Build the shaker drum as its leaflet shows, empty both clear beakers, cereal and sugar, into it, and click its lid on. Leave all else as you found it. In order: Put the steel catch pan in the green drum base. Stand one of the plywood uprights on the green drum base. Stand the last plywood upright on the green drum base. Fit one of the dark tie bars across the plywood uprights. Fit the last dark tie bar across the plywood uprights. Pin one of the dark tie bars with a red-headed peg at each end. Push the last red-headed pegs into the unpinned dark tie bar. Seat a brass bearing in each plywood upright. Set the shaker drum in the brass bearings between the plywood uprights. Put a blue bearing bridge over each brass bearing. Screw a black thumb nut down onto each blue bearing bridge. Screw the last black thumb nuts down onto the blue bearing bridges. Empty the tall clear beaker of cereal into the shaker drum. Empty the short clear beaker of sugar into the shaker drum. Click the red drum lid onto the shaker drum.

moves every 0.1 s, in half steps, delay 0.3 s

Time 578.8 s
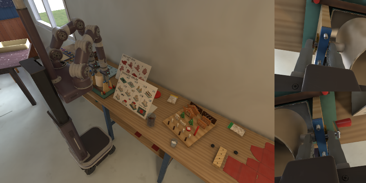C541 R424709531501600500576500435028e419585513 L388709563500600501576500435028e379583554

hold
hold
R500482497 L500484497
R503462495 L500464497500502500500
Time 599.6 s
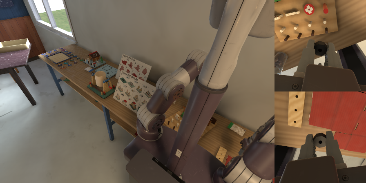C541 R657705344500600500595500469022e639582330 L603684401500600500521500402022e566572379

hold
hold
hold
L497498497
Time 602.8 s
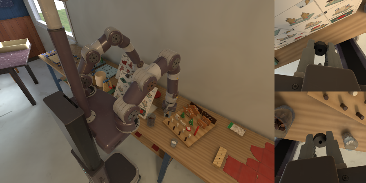C541 R550705422500600500595500469022e532582408 L496684479500600500521500402022e459572457

B495570500
B495570500
B494568500
B494565501
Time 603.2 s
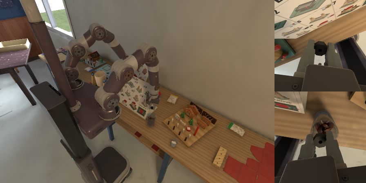C541 R524705440500600500595500469022e507582426 L471684497500600500521500402022e433572476

B495564501
L499498498 B495560500
B495557500
B496553500
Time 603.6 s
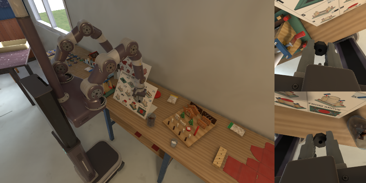C541 R503705456500600500595500469022e489582439 L450684513500600500521500402022e415572489

B496550500
B496547500
B497543500
B497538500
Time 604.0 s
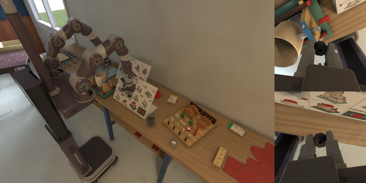C541 R481705472500600500595500469022e464582458 L427684529500600500521500402022e390572507

B497534500
B498529500
B498525500
B498520500
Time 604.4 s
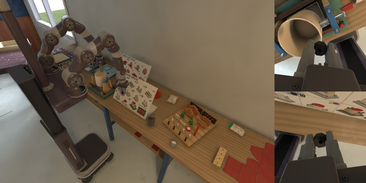C541 R467705482500600500595500469022e450582468 L413684539500600500521500402022e376572517

B499515500
B499510500
B499505500
hold
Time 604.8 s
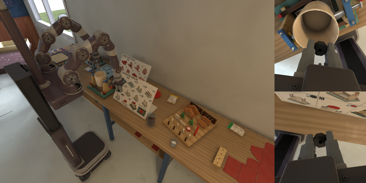C541 R460705487500600500595500469022e442582473 L406684545500600500521500402022e369572523

hold
hold
hold
hold
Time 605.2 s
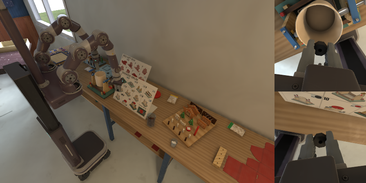C541 R459705488500600500595500469022e441582474 L405684545500600500521500402022e368572523

hold
hold
hold
hold
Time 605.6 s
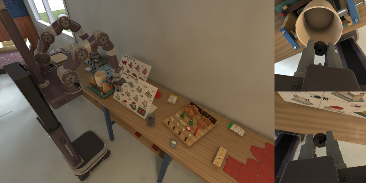C541 R459705488500600500595500469022e441582474 L405684545500600500521500402022e368572523

L495500504500482500500
R496498501500498500500 L491504508500462500500
R489496512500484500500 L488506513500440500500
R480494525500464500500 L485508516500424500500
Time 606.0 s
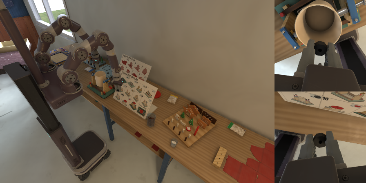C541 R459705488500600500595500469022e441582474 L405684545500600500523500403022e368572523

R469490540500442500500 L483510517500418500500
R461488552500426500500 L484510519502414499500
R457488558500418500500 L484510519502412499500
R456488559501414502500 L484510519500412500500
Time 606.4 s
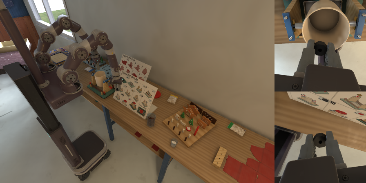C541 R456704492500600500599500488022e440582476 L403686548500600500566500425022e368573525

R454488558501414502500 L483508517500414500500
R457488558501418502500 L483508517500416500500
R457486558500416500500 L485510516500414500500
R457488558500416500500 L486510517501414502500
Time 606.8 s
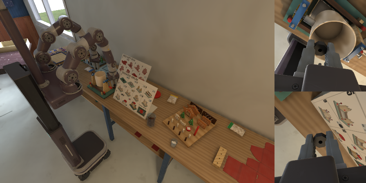C541 R446702506500600500583500556022e429581484 L400689553500600500599500489022e367575529

R457488558501416502500 L486510517503414500500
R457488558501416502500 L484510519502412499500
R457488558501416502500 L486508517500414500500
R458490555501418502500 L486508517500416500500
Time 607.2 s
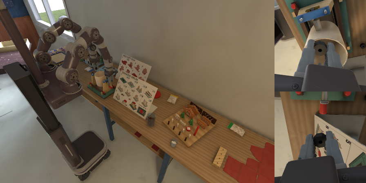C541 R437699519501600499533501594022e421581490 L397691557500600500586500552022e366576532

R459496551501424502500 L485510516501414502500
R467504544501434502500 L485510516501412502500
R481516527501460502500 L486508517502414499500
R492526507501484502500 L487510516502416499500
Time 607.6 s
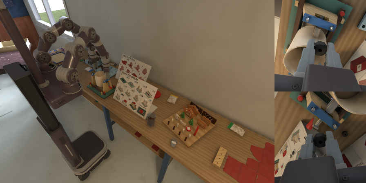C541 R429698530500600499479501598022e416582494 L394693561500600500543500590022e365578535

R499518498 L489516515501422502500
R500504497502500499500 L489520512501432502500
L492526507500456500500
L496528501502482499500
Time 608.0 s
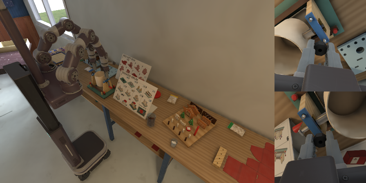C541 R426702536500600500454500589022e413587499 L391697566500600500474500596022e364581539

L497518497
hold
hold
hold
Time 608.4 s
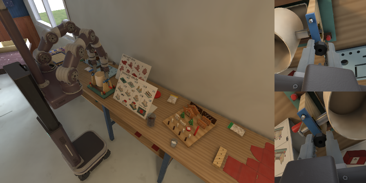C541 R426702536500600500454500589022e413587499 L390702567500600500454500589022e365584541

hold
R500498497
R502500496 L502498499
L503498497
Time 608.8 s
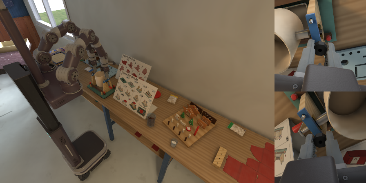C541 R426702536500600500454500589022e413587499 L390702567500600500455500589022e365585541

hold
hold
hold
hold
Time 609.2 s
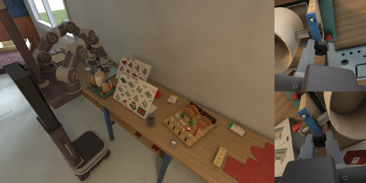C541 R426702535500600500455500589022e413587499 L390702567500600500455500589022e365585541

R502498499 L502500499
R504498499 L506500500
R508500501 L507500502
R508500503 L508500503
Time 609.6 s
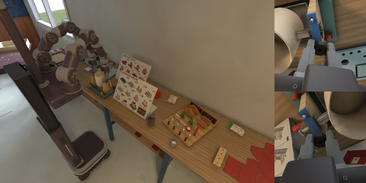C541 R426702535500600500454500589022e413587499 L390702567500600500455500589022e365585541

R508500503 L510500502
R507500502 L508500501501500502500
R506502500 L506502500
R502504499 L503504500
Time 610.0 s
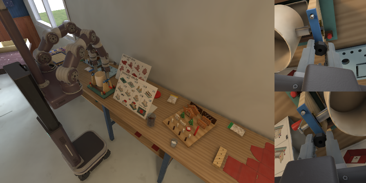C541 R428702536500600500455500589022e414588499 L392703568500600500455500589022e366586541

R500506497 L499506498
R499508498 L499508498
R499508498 L499508498
R499508498 L500508497
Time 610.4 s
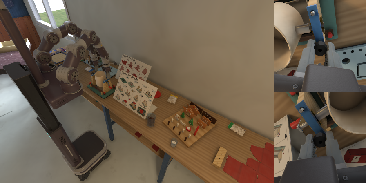C541 R429703537500600500454500589022e415590499 L393704568499600501455499589022e367587542

R500508497 L500508497
R500496497 L499498498
L499498498
hold
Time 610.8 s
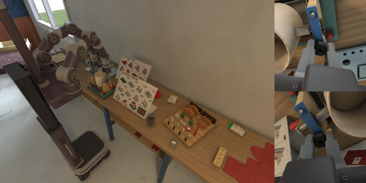C541 R429705537501600500454500589022e415591500 L393706568499600501455499589022e368589542

hold
hold
hold
R499498498 L500500497
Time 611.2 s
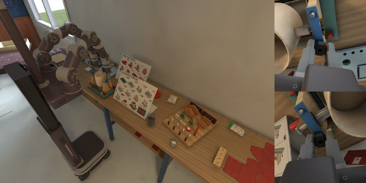C541 R429705537500600500454500589022e415591500 L393705568500600501455499589022e367589542

R499502498 L500502497
R500502497
L499502498
R499500498
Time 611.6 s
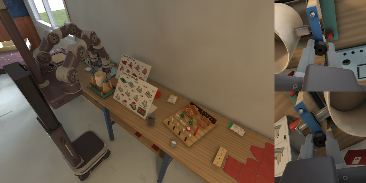C541 R429705537500600500455500589022e415591500 L393706568499600501455499589022e368589542

hold
hold
L499498498
hold
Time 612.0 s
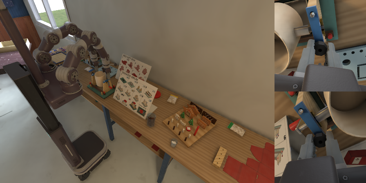C541 R429705537500600500455500589022e415591500 L393706568499600501455499589022e368589542

hold
hold
R500500497500546500504 L500500497498548501504
R500500497500590500500 L500502497498598501500
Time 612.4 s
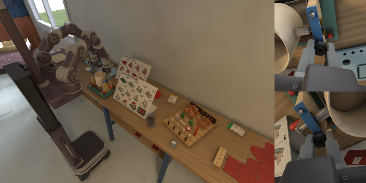C541 R429705537500600500455500589022e415591500 L393705568500600501455499589022e367589542

R500500497500604500500 L500502497498614501500
R499500498500606500500 L499502498497616500500
R499500498500608500500 L499502498497618500500
R499500498500608500500 L499502498498618501500
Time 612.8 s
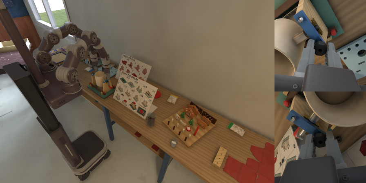C541 R429705537500600500506500600022e415591500 L393706568499600501510499599022e368589542

R499500498500608500500 L499502498498616501500
R499500498500606500500 L499502498498616501500
R499500498500606500500 L499502498498618501500
R499500498500608500500 L499502498498618501500
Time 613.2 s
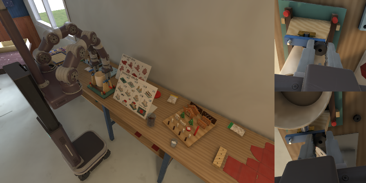C541 R429705536500600500577500564022e415591500 L393706568500600501583500556022e367589542

R499500498500606500500 L499502498498616501500
R499498498500608500500 L500502500498618501500
R499498498500606500500 L500502500498616501500
R499498498500606500500 L500502500498616501500
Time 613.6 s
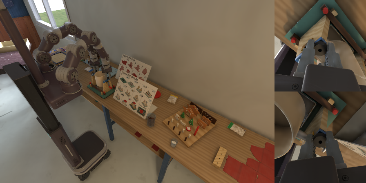C541 R429705536500600500599500488022e415591500 L393706568500600501596501471022e367589542

R499498498500606500500 L499502498498618501500
R500498500500608500500 L499502498498618501500
R502498499500608500500 L499502498498618501500
R502498499500600500500 L500502500498610501500
